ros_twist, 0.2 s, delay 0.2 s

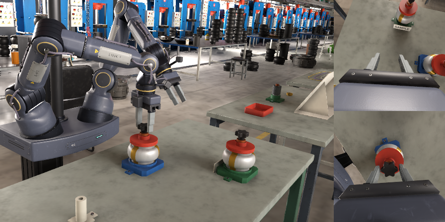R 486 -11 158, 0 0 -100, 98 -22 0, 55. L 458 241 201, 60 6 -80, 10 -99 0, 55. Base. Camera 1200 -877 554, -56 78 -29, 80 60 6

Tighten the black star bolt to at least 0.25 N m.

right_twist: {linear: {x: 0.002, y: -0.002, z: -0.004}, angular: {x: 0.00, y: 0.01, z: 2.22}}
right_gripper: {position: 0.055}
left_twist: {linear: {x: 0.000, y: 0.000, z: 0.000}, angular: {x: 0.00, y: 0.00, z: 0.00}}
left_gripper: {position: 0.055}
cmd_vel: {linear: {x: 0.000, y: 0.000}, angular: {z: 0.00}}
